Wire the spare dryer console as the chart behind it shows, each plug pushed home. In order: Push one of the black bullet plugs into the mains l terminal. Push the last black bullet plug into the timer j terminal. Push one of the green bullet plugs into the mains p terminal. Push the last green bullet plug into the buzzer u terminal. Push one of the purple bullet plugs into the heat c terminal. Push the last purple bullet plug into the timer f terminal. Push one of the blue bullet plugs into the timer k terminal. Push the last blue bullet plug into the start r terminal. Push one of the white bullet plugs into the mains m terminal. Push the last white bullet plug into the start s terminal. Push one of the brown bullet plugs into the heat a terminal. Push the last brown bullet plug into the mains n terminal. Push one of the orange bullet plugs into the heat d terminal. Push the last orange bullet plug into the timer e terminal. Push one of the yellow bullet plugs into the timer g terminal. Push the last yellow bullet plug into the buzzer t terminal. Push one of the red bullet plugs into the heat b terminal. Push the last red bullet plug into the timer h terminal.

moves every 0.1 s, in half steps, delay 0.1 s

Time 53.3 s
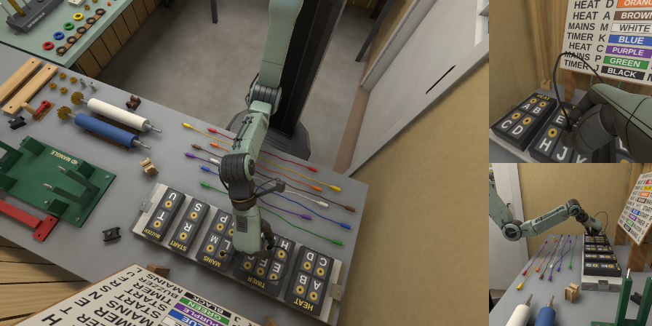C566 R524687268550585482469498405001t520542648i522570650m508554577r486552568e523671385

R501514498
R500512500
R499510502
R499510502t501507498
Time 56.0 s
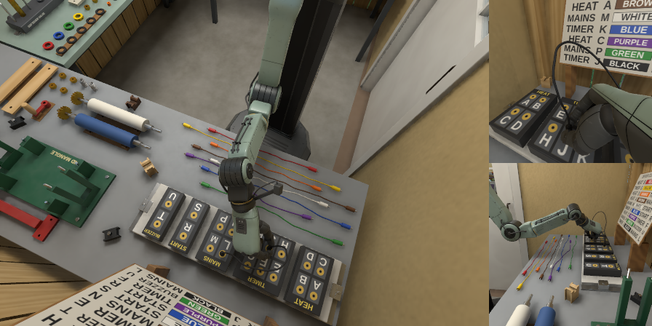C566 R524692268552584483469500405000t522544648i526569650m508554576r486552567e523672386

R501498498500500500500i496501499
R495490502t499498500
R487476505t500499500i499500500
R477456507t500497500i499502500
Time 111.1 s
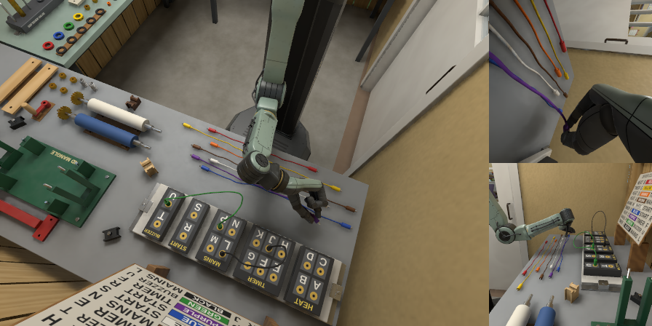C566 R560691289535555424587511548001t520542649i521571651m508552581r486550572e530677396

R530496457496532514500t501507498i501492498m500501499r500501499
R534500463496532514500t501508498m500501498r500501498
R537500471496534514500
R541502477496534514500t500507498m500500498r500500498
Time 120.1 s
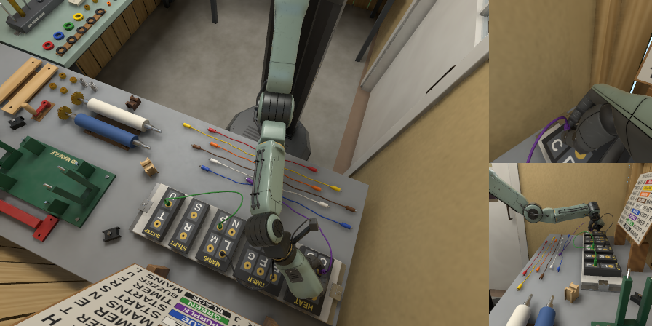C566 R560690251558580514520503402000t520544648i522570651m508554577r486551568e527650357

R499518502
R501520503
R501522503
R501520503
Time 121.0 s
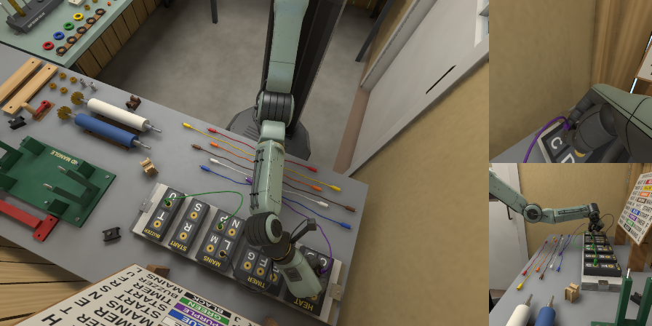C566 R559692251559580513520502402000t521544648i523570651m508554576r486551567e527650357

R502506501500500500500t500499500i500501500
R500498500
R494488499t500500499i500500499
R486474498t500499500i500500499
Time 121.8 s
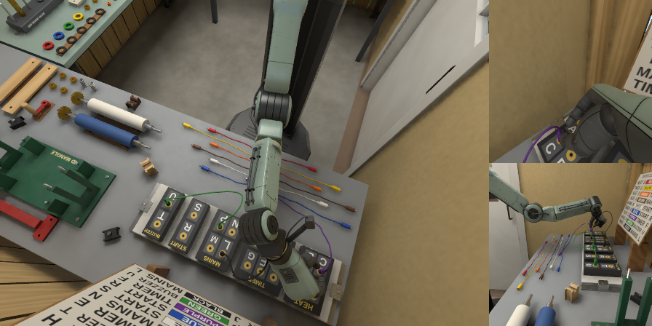C566 R553677250553584512517503402011t520535648i521578650m508553582r486550573e525648356

R496434498505508528500m500500507r500499506
R504438500505508533500i500499500m500500506r500499506
R506442501503508537500r500499504
R506444501505508537500m499500503
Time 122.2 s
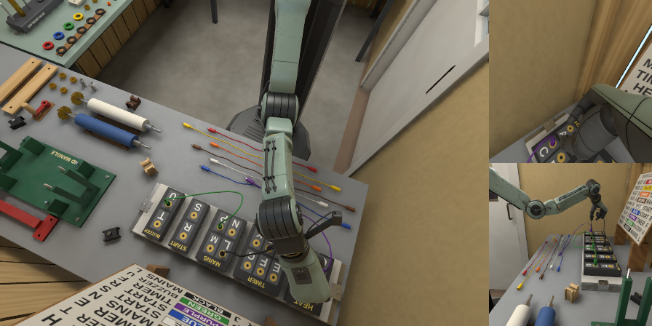C566 R552666250535593511510508401011t519535648i521578650m508552588r486549579e531644352

R507450499505508537500
R507458499505508537500r500500501
R508472501505508537500
R507484503505508537500
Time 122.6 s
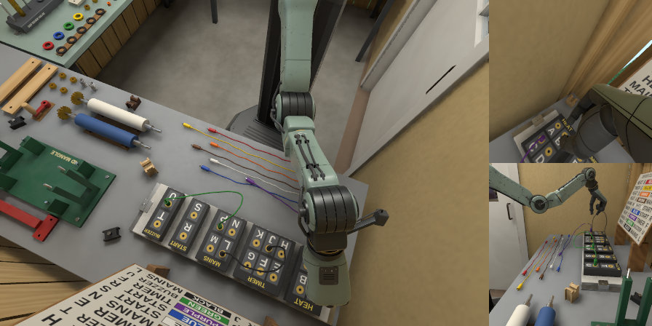C566 R552657250509599513500513401011t519535648i521578650m508552590r486549580e540638348

R500494515503510537500
R491500533503510537500
R481504557505508537500
R470504576504508539500
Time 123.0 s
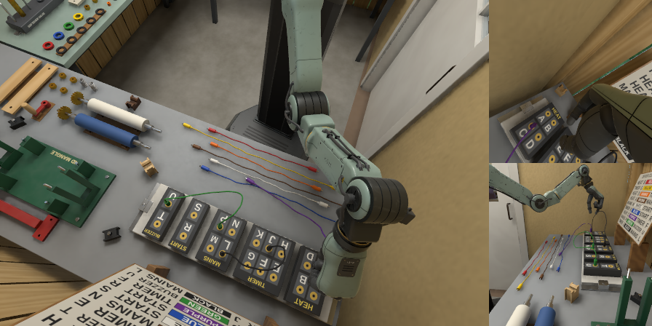C566 R549656257483597516488514402011t519535648i521578650m508552590r486549580e548641350

R464506589505508537500
R462508595507508538500
R463518591508508536500
R463534587507508534500
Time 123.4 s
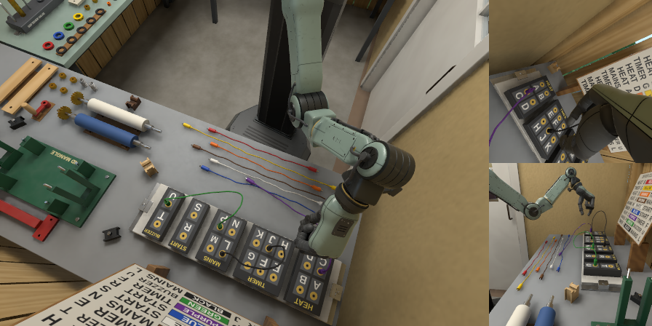C566 R540657277458589520478512403011t519535648i521578650m508552590r486549580e552654362

R465552583507508534500
R467568577506508531500
R470576572507508529500
R471582570507508529500
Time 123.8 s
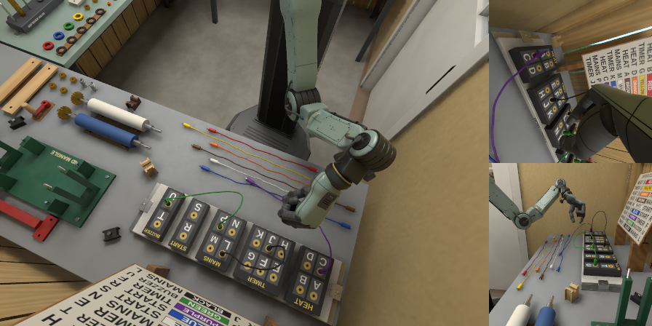C566 R531670295441577526470509405011t519535648i521578650m508552590r486549580e552668379

R471584568505506528500
R471582570504506526500
R469580569504506526500
R469580565504506526500
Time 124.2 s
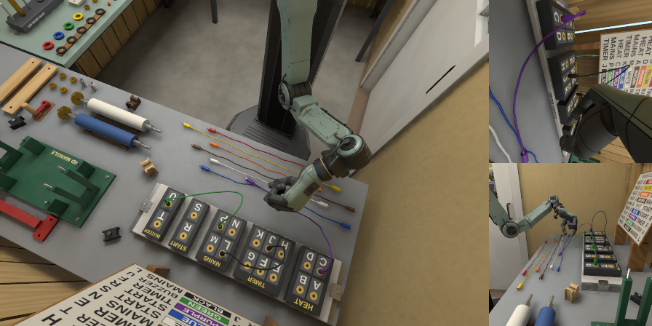C566 R524688311428562531464504407011t519535648i521578650m508552590r486549580e549678398

R471572559503506523500
R473560551503506519500
R476542533501504512500
R484524517
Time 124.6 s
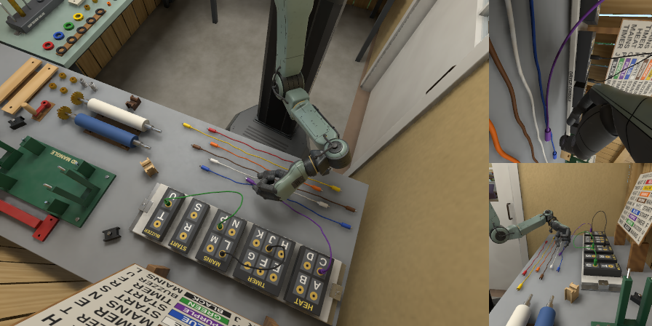C566 R518700322421551534460500408011t519535648i521578650m508552590r486549580e545682411

R492510507502500501500
hold
R500500500
hold
R498502499
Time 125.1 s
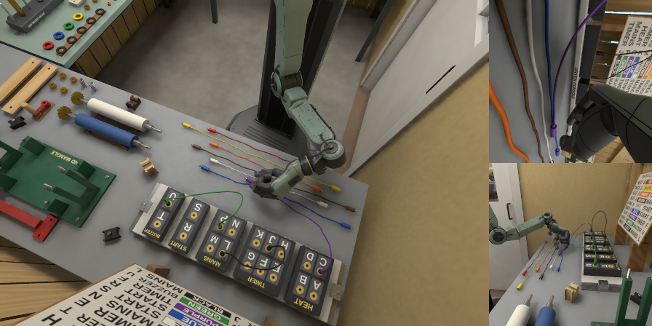C566 R517702323421550535460500408011t519535648i521578650m508552590r486549580e545682412

R493512501
R488524503
R485530504
R486530502
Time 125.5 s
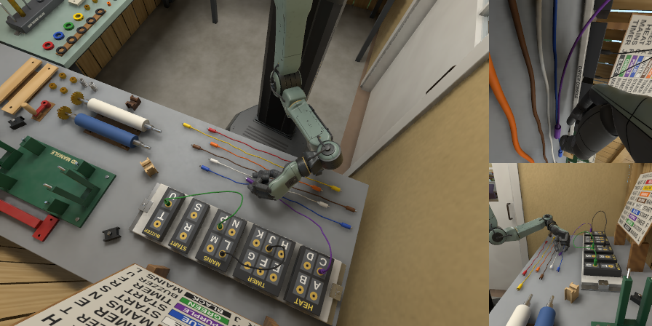C566 R514706323421550535460500408011t519535648i521578650m508552590r486549580e544682413

R492522499
R497514497
R499506497
hold
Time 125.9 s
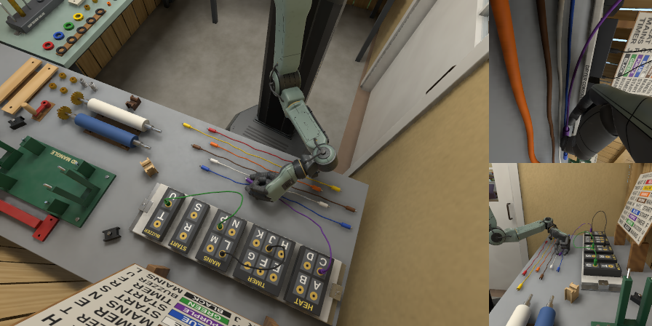C566 R513709323421550535460500408012t518534649i521578650m508552590r486549580e544682413

Rt502501500
hold
Rt502502500i500498500
R499500497t502501500i500499500
R498498495t502509498i501491498m500500499r500500498
R495496491t503520495i503481494m500500496r500500496
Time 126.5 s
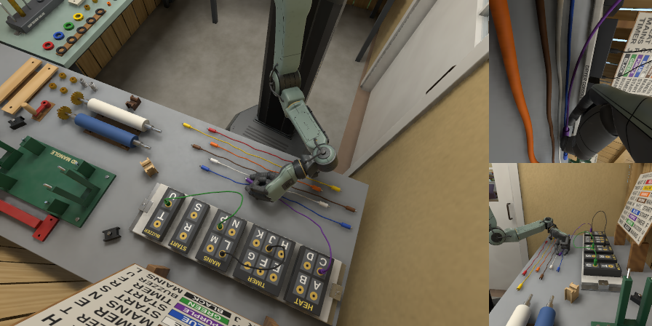C566 R513709322421550535460500408011t518534649i521577650m508552590r486549580e544682413

R493498490t504529490i505473489
R496502494m501500496r500500496
R501506498t502516495i502486495m501500496r500500497
Rt503512496i500489496m500500496r500500497
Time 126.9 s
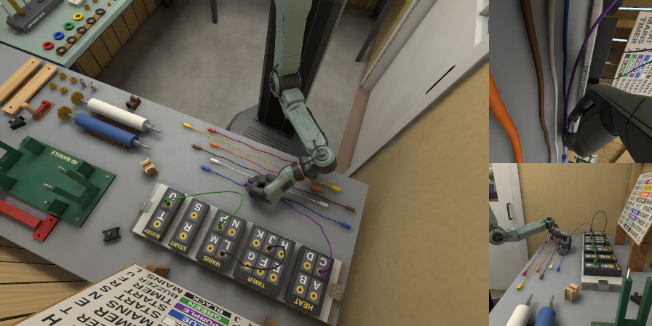C566 R512709321421550535460500408000t518543647i524568648m508552584r486549575e544682412

Rt503511497i500490497m500500496r500501497
Rt503509498i501493498m500500496r500501497
Rt502506499i500496499m500500496r500501497
Rt502504499i500498500m500500496r500501497
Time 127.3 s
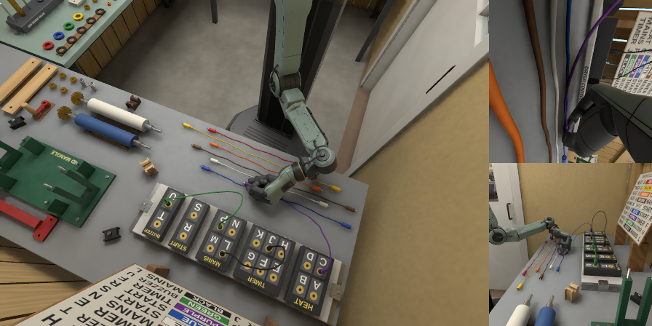C566 R512709321421550535460500408000t518542648i522568648m508552580r486550571e544682412

Rm500501497r500501497
Rr500501498
hold
hold
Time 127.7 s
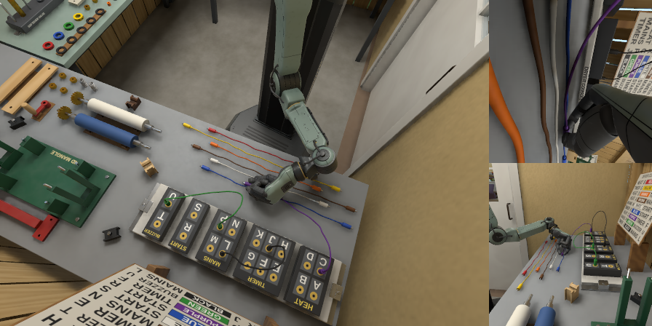C566 R512709321421550534460500408001t518541648i522568649m508553577r486551568e544682412

R497500501m500500501
R497496501t502505499
R499486502499500502500r500500501
R501476498
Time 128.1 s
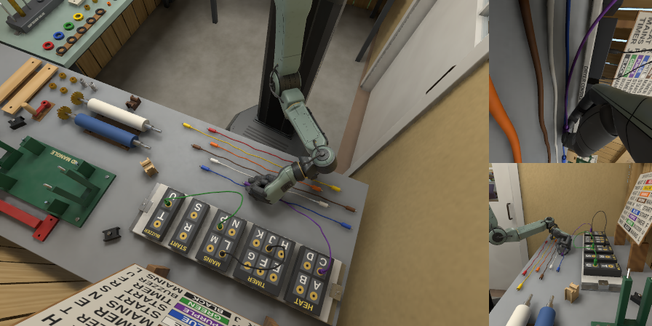C566 R512708321421550534460500408001t519541648i522569649m508553577r486551568e544682412

R497468488495500502500
R493462473487500505500
R490462454478500510500
R488466440472500514500
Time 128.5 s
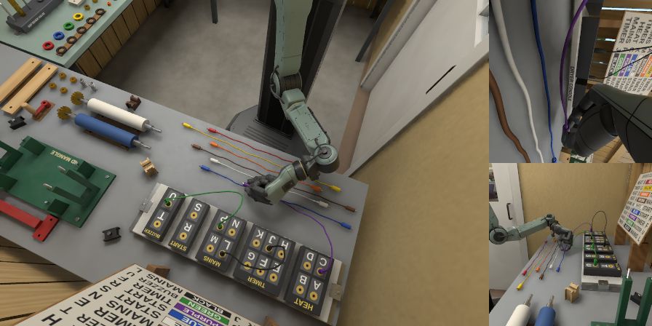C566 R511700315419550529460489409001t519541648i522569649m508553577r486551569e544681409

R485470432469500515500
R484472429467498514500
R484476434467498514500
R485482441472498514500
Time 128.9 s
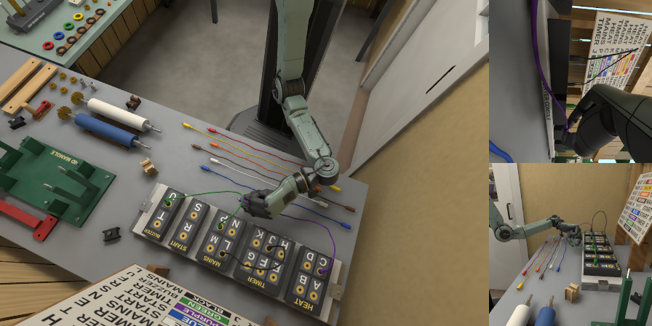C566 R507693299414547518463464415001t519541648i522569649m508553577r486551569e546679400

R490492454481498509500
R492502470487500505500
R494508484
R499508493
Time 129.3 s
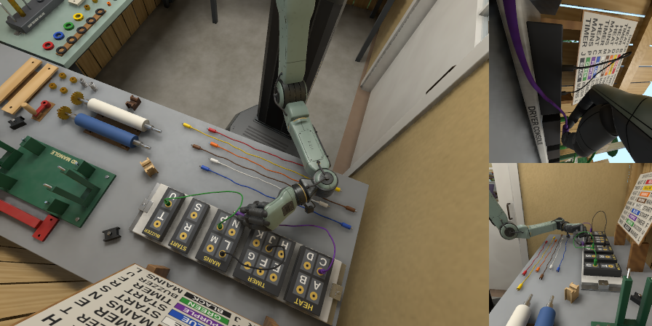C566 R505693291411544513465453419001t519541648i522569649m508553577r486551569e546676395

R501504498500498500500
hold
hold
Rt501503500i500498500m500500501
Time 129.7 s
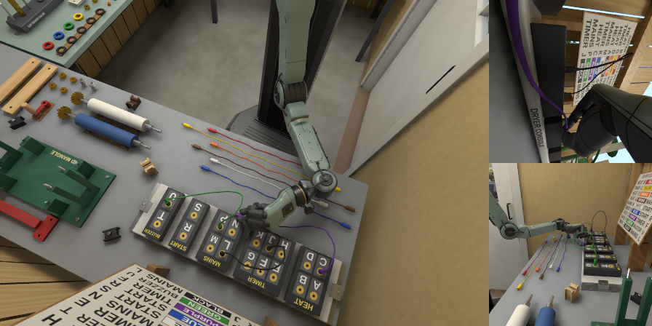C566 R505694291411544512465453419001t519542648i522569649m508553577r486551569e546677395

R498502499499498497500t501501500i500499500m500500502r500499502
R498504499i500499500m500500503r500499503
R498504499499498497500t501500500i500500499m500500504r500499504
R496506498500498496500m500499504r500499503
R496506498500498496500i500501500m500499504r500499503
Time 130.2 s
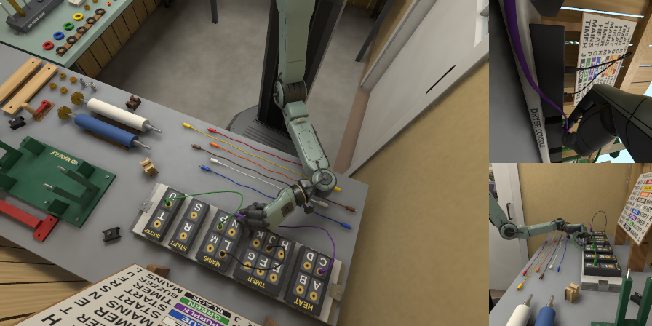C566 R505694291412546511465453419002t518541648i521571649m508553581r486550572e546677396

R498504499t501500500
R500502500499500497500m500500502r500500502
R500502500i500499500m500500502r500500502
hold
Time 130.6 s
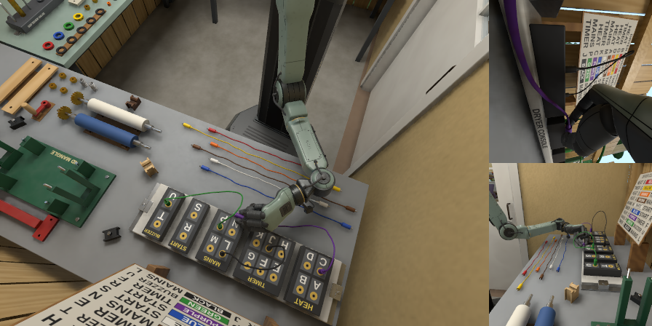C566 R505695290413548510465453419003t519541648i521572650m508552584r486549575e546677396

hold
Rm499500501r500500501
Rt500501500i500498500
R499496502t501505499i501495499m500500499r500500498
R501494503i501494499m500500496r500500497
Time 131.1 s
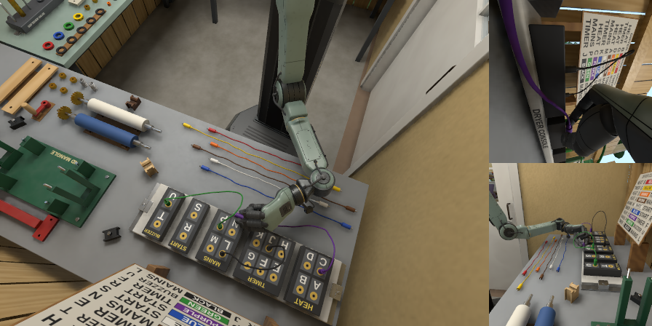C566 R505695290413548510465453419002t519541648i521571650m508552586r486549577e546677396

R502488505498498499500t501506498i501494498r500500497
R505480504498498495500m500500496r500500497
R507476499497500488500m500500496r500501497
R509476491495498482500t501506499r500501497
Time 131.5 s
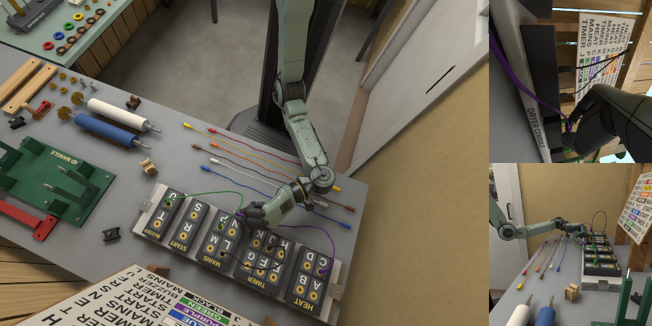C566 R505692291415551509464454419000t519542648i522570650m508552582r486549573e545678397

R506482481492498474500m500501497r500501497
R505486474491496467500
R505488469489496466500m500501498r500501498
R506488468489496466500t501507498i501494498
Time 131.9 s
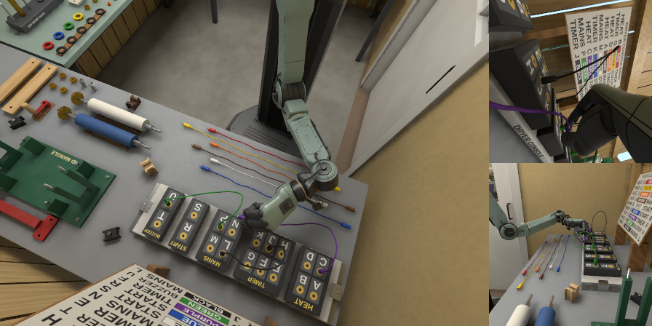C566 R508689285429571502455458421001t519542648i522570650m508553578r486550569e545676394

R505488469490496465500t501506499i501495499
R505490469490496465500
R503490469489496466500i500495499
R502490470489496466500t501506498i500493498
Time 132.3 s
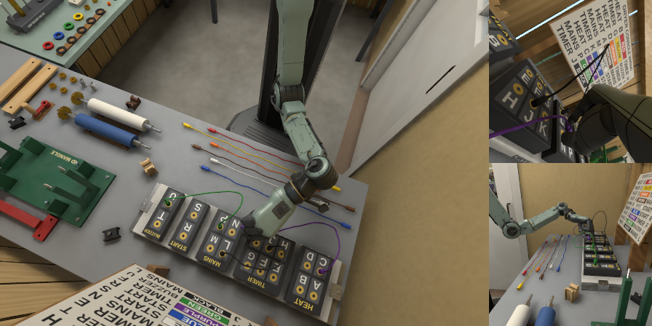C566 R510687279448585495448464423001t519542649i522570650m508553577r486551569e542674389

R502490470490496465500t501508497i501492497m500501499r500501499
R505492469490496465500t501509497i501490497
R503492469487496466500t501508498i501492498
R502492470487496466500t501506498i501494498m500500499r500500499
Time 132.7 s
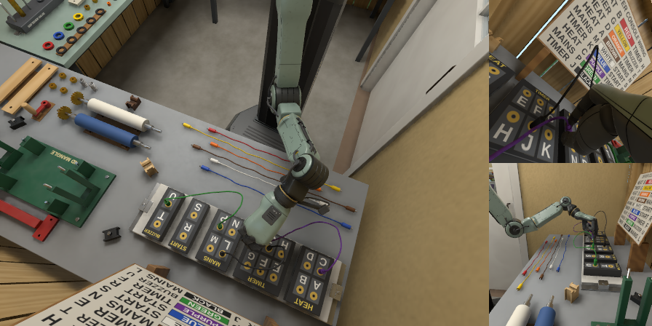C566 R512686271472595487442472424001t519542648i521570650m508554576r486552568e539672384

R504494471490496465500t501508498i501493498
R502494470490494465500t501510497i501491497
R502494470489494466500t502511497i502490497
R502496470489496466500t502513496i502488496
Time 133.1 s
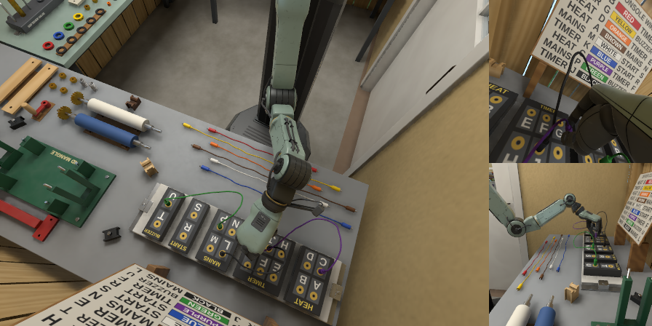C566 R514685264499598478438482423001t519542648i521570650m508554576r486552567e534670381

R503496469490496465500t502514495i502487495
R503496469490496465500
R502498470489498466500i502486495
R502502472490498469500t502514496
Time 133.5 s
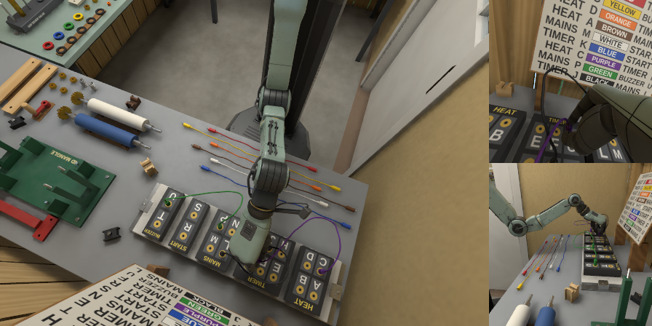C566 R516684257525592471437493422000t519543648i522569650m508554576r486552567e528668378

R503508479492496474500
R502516486493498481500
R501518492
R499516497499500497500t502509497i502490497
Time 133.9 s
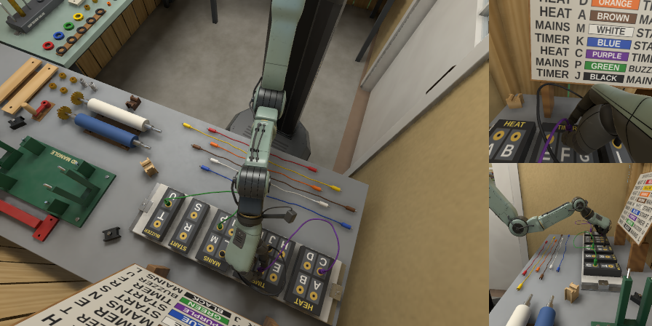C566 R517686252541585467438500422000t519543648i522569650m508554576r486552567e526667377

Rt501505499i501494499
R499504502r500500501
Rm500500501
Rt501507498i501493498
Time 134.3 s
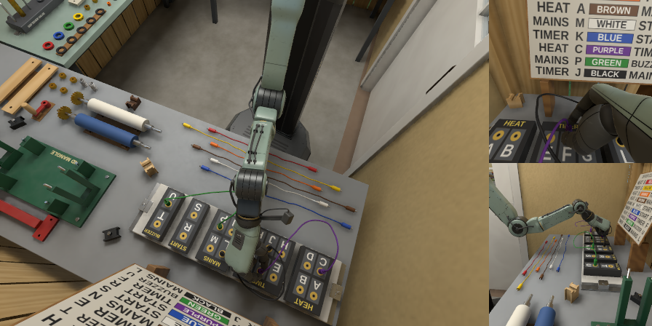C566 R517687252542585467438500421001t519542648i522570650m508554575r486552567e526667378

hold
hold
hold
R500502500497500492500
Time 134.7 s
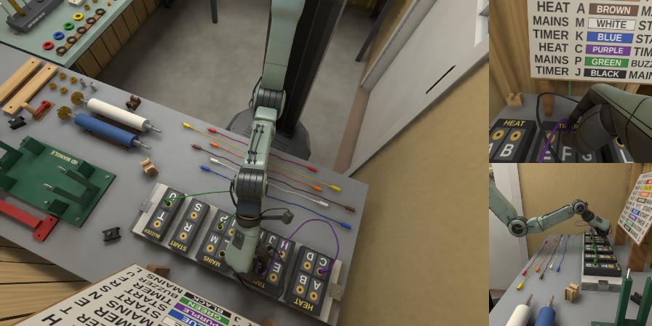C566 R517687252542585467438500421001t519542648i522570650m508554576r486552568e526667378

R500506500493500486500
R498510499496500489500
R498510499498500495500
R500508500
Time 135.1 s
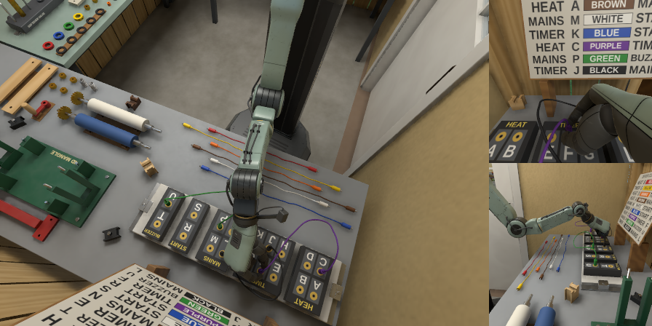C566 R517689252548581465438502421001t519542648i522570650m508554576r486552568e525668379

R500510500
R500510500
R500510500t501508498i501492497
Rt501510498i501490497
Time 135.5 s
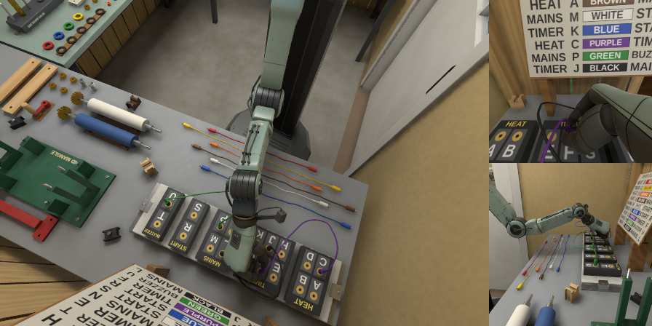C566 R517690252548580464438502421001t519542648i522570650m508554576r486552568e525668380

Rt501511497i501489496
Rt501513496i502488496m500500499
Rt501514495i502486495r500500499
Rt502520493i503481493m500499500r500499500
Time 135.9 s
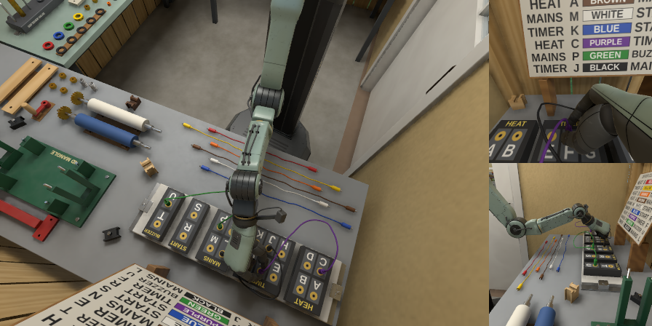C566 R517690252548580464438502421000t520542649i522569650m508554576r486552568e525668380

R499506502t504532487i506469486m500499501r500499501
R499508502t505540481i508461479m500500501r500500501
R500512500
R500518500t505540480m500501500r500501499
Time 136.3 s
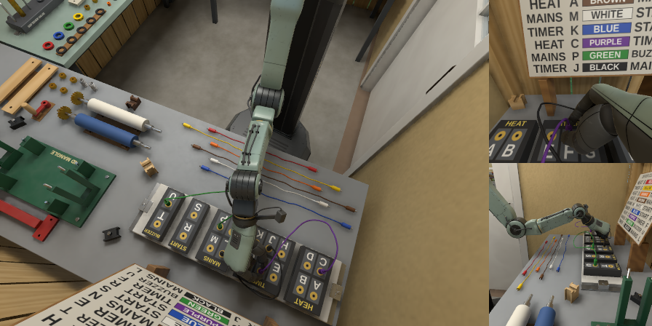C566 R517691252548580464438501421000t519543648i522568650m508554577r486551568e525668380

R499522502m500500499
R499526502i508461478
R500526500
R501528503
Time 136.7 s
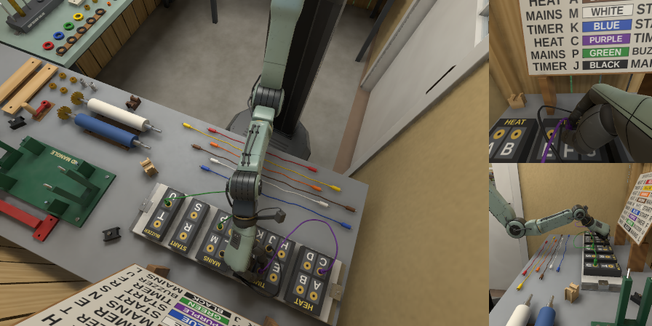C566 R517692252548580463438501421000t520544648i522568650m508554576r486552568e525669380

hold
R500528500
hold
hold
R502524501t504536484i507465482m500500501r500499501
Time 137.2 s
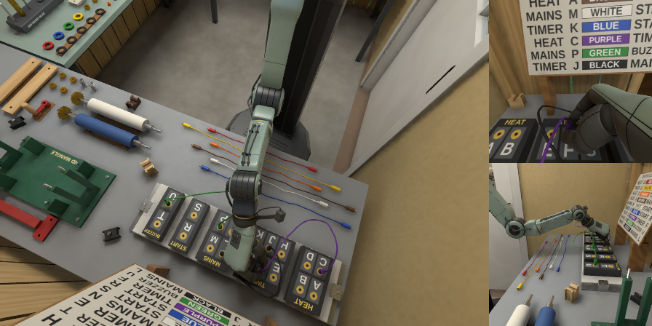C566 R517692252548579463438501421000t520544648i522568650m508554576r486552568e525669380

R502518501502500501500t502519493i503481492m500498504r500498505
R500512500t500499499i500502499m500500507r500499506
R500504500t500491500i499509500m500499508r500497509
R497494503500500500500t499490500i498510500r500498508
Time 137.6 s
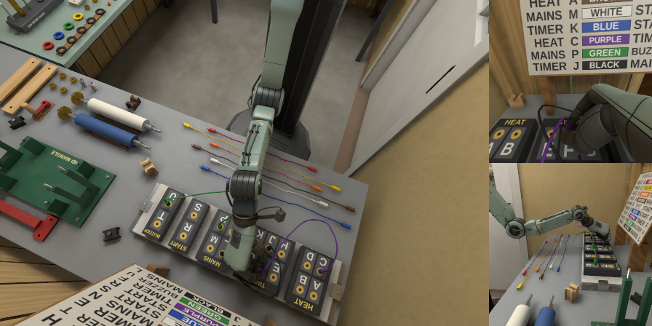C566 R517692252548580463438501421002t520541648i522572649m508553582r486550574e525669381

R493482506t499490501i498509501m500500503
R485462513t500497501i499503501m500500503
R479444517497498501500
R477426516496494505500i500498500m500500503r500500501
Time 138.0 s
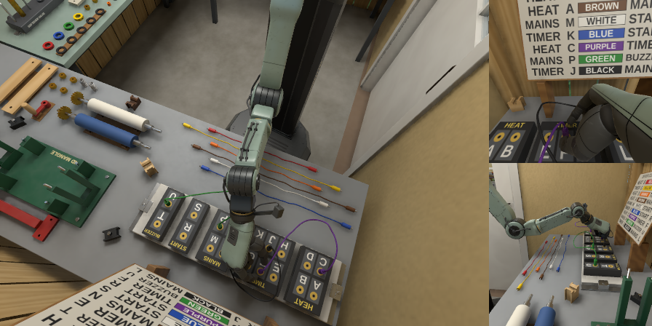C566 R514684255548579462438499421014t519533649i520579651m508552587r486548579e524669381

R480412515492488507500t500501500m500500503
R489400510485482513500t500501500
R498396505482478516500
R501396503481476518500
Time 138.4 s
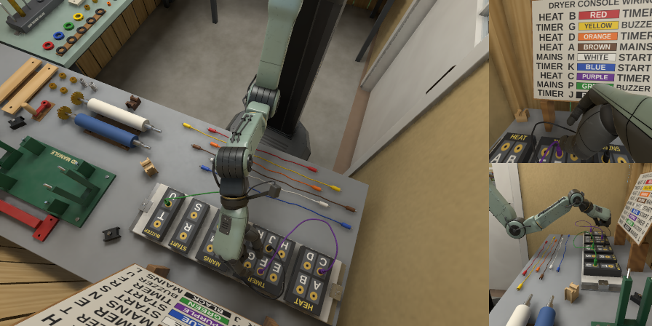C566 R511663257545580460449485415012t520534649i520578650m508552589r486548580e520667379

R505406502481474518500
R513420506478474519500
R520436509478476519500
R527458512479476517500
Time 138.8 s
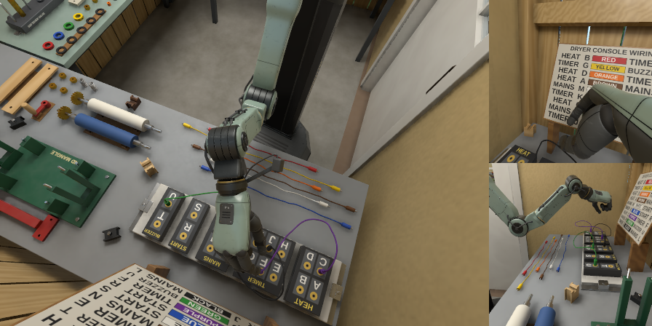C566 R514645258541580455470465411012t520535649i520578650m508552589r486548580e518664376

R534476517479474517500
R541490521479474517500
R545498522479474517500
R546500521478474519500
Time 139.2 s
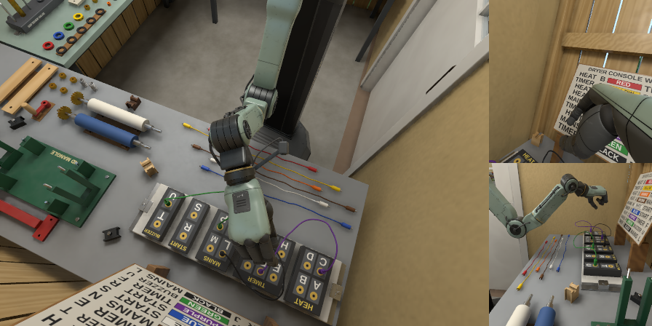C566 R522641262539578450493449415012t520535649i520578650m508552589r486548580e519667380

R545502522478476519500
R545502522479476517500
R547502523479474517500
R546502521481474518500
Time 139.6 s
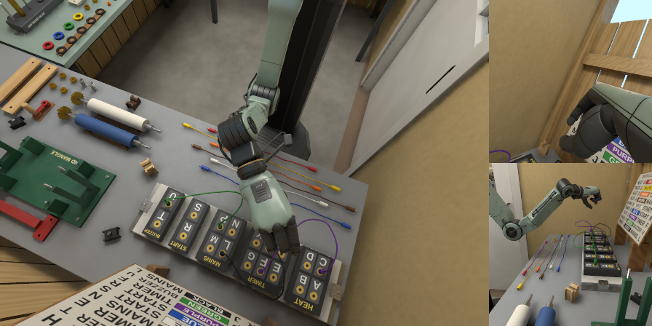C566 R533641267537574445517436425012t520535649i520578650m508552589r486548580e522671385

R546502521481474518500
R545500522479474517500
R545502522478474519500
R545502522480474520500
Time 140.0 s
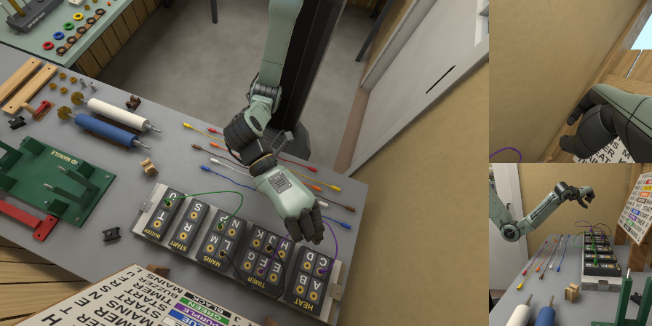C566 R544641272538570440543429444012t520535649i520578650m508552589r486548580e524673388

R545500522481474518500
R545502522479474517500
R543502522479474517500
R543502522481474518500
